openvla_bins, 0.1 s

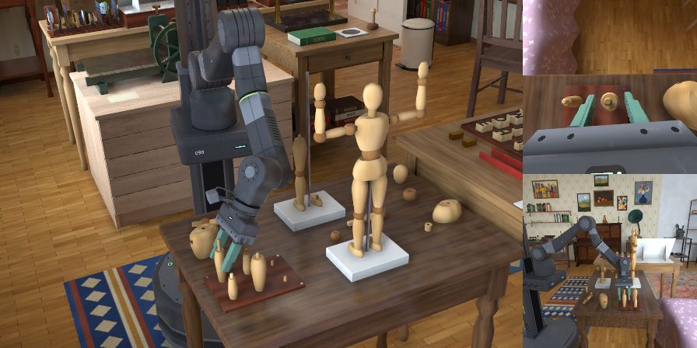R -93 198 1427, -40 90 20, -48 -39 79, 48. Base. Camera 1638, -5 -88 -46

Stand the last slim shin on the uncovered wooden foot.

128 128 128 128 128 128 51 128 128 128
